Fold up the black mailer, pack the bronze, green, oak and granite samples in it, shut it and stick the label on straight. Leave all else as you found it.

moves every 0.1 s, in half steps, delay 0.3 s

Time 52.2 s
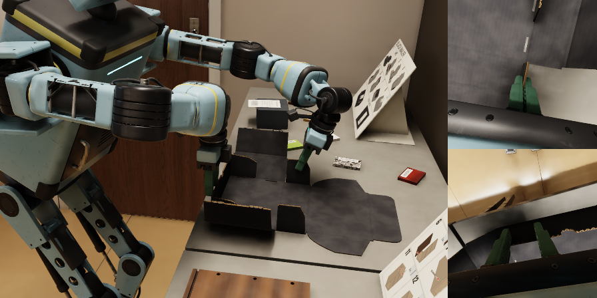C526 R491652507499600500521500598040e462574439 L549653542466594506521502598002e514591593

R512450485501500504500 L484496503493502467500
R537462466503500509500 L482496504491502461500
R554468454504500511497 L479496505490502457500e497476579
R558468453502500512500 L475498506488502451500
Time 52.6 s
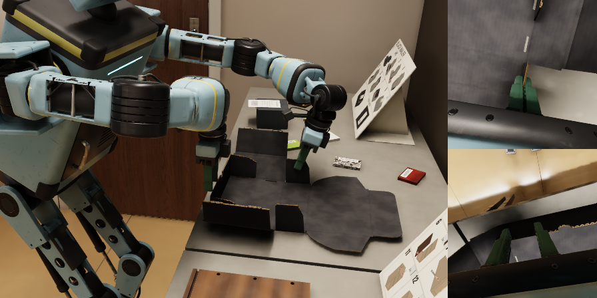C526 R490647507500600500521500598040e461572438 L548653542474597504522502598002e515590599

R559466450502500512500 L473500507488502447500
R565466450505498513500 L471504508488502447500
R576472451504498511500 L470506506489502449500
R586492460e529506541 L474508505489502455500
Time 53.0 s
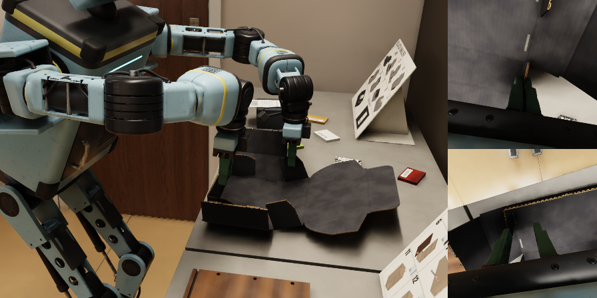C526 R500639498492600503521499598037e459570436 L544651543507600497522501597002e515585616

R583516472499500503497e532514550 L480508505491502467500
R556550485498500501497e527528542 L488508502495500485500
R525576494 L496506501499500496500
R502578499
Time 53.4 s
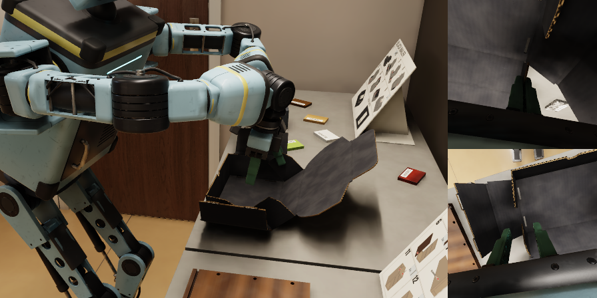C526 R516634488484599505521498598037e463571441 L538651544545589489523501597002e513586626

R494564502499500498466
R494536502
hold
hold
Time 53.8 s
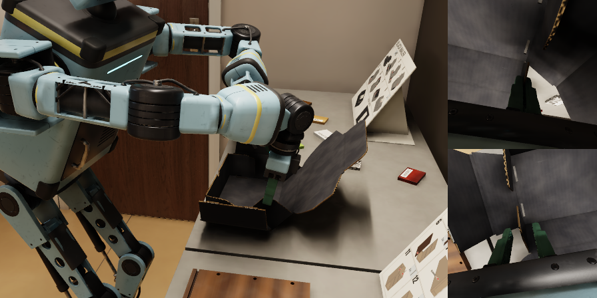C526 R523647486483598505521499598034e467578447 L537651544551585486524501597002e512587627

hold
hold
L498506501500500500528
hold
hold
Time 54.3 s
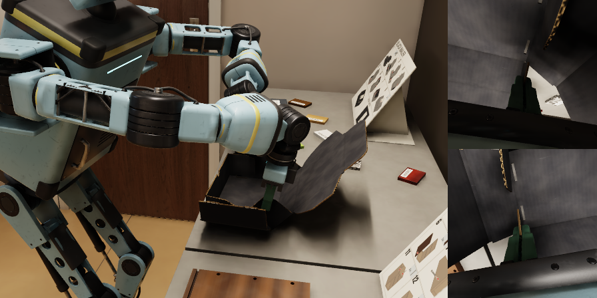C526 R523652486483598505521499598002e466581447 L537651544551585486523501597002e512587627

hold
L496492501
L479460505
L459430510501500504509
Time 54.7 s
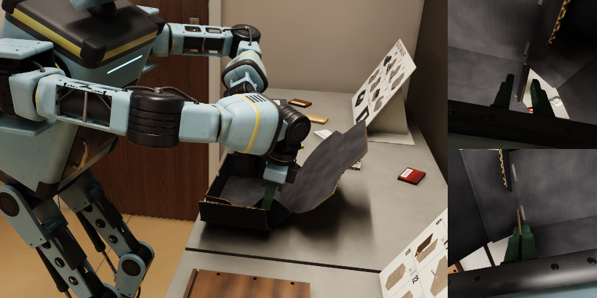C526 R523651486483598505521499598002e466581447 L537652544551585486524501597030e512587627

L446420516505498513500
R500502500499500496500 L445428525506498525517
R496506501497500486500 L455440541503498535500
R490508501494500475500 L471458556498500537503
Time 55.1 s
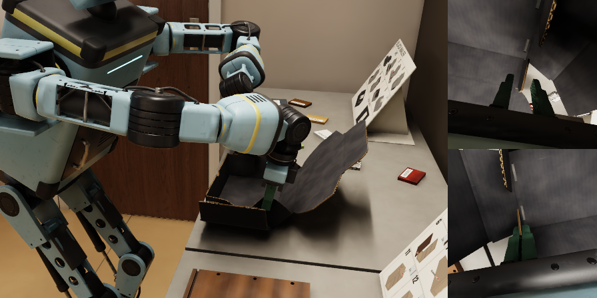C526 R523651486483598505521499598002e466581447 L532643545551585486524501597034e512583628

R484512501490500465500 L497486571489502529500
R480514503490500459500 L521510580482502521503
R478518503490500457500 L532520582478500516500
R479520505490500457500 L535520583475500515503
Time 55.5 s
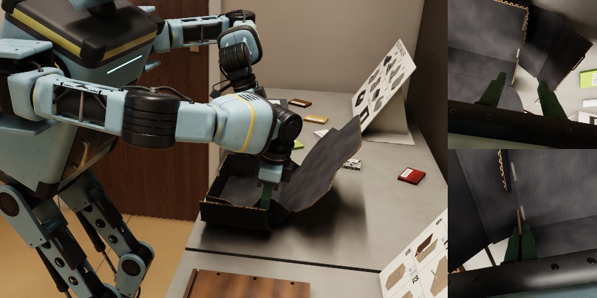C526 R522652487492600503521499598002e464579443 L522631554531594488522505597054e509576638

R480520505491498461500 L533520584475502513500e423510585
R484520503491498467500 L528516575479502512500e436502562
R488518502493500473500 L517508545487500506500
R491516503495500479500 L507504515
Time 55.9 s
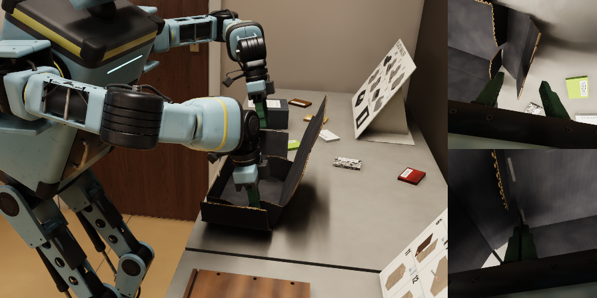C526 R517655487526596495521500598002e458576433 L528634572518594472522524595060e494580660

L502500499
hold
R500506500501500502500
hold
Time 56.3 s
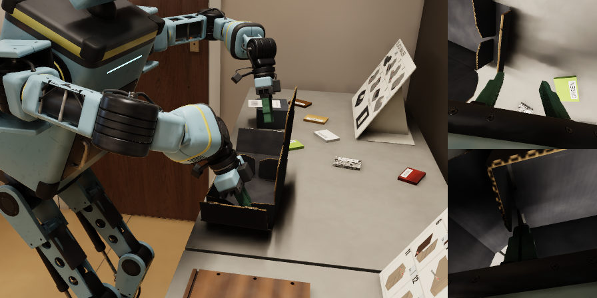C526 R515657488548587490521500598002e456578431 L532636582513592462521535591060e485581669

hold
L497530499481500506503
L495558498460500512508
L494568494448500514500
